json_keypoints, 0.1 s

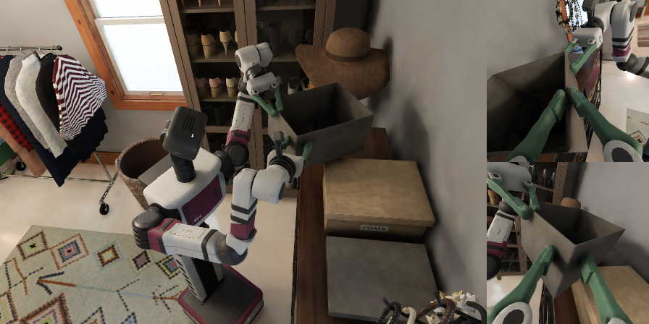R 397 179 1604, -25 95 -21, 97 25 -1, 45. L 282 242 1634, 81 -38 -44, -44 -89 -5, 4. Camera 725 -377 2193, -49 50 -71, 77 63 -9
{"right": {"points": [427.0, 65.5, 1629.0, 366.2, 171.0, 1604.3, 428.7, 187.2, 1603.8]}, "left": {"points": [183.9, 288.2, 1686.8, 276.4, 231.9, 1633.7, 286.9, 253.0, 1634.8]}}

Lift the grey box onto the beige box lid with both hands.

{"right": {"points": [447.5, 53.1, 1631.9, 405.3, 165.2, 1606.8, 452.9, 172.7, 1606.4]}, "left": {"points": [229.3, 297.6, 1688.2, 316.7, 233.6, 1635.6, 327.4, 250.4, 1636.8]}}
